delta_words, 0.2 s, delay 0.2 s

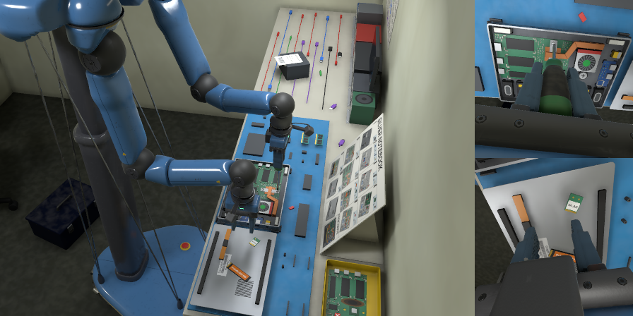R 5 1150 963, 0 100 0, 98 0 -20, 44. L 125 1087 1188, 0 100 0, -28 0 -96, 30. Base. Camera 1259, -1 67 74, 100 1 0

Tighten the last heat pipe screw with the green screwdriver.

R right 0 L near 1 ccw 54 close 10 B500500500
